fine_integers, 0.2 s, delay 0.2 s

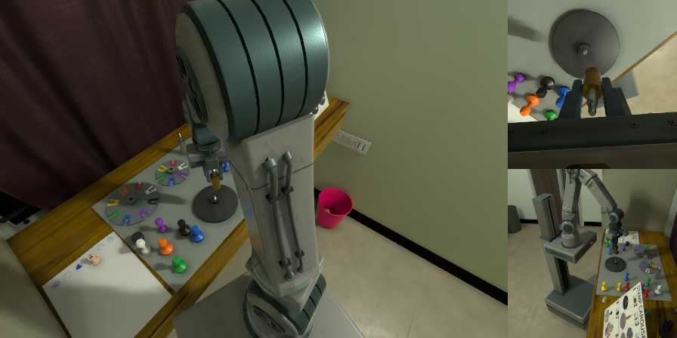R 420 -18 169, -1 0 -100, -29 -96 0, 24. Base. Camera -9 110 696, 56 -34 -75, -52 -85 0
41955,-1827,16914,31057,-4628,-203,2423,0,0,0

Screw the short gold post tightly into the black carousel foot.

41811,-1884,15902,31274,-2625,-217,1832,-1,-1,-3
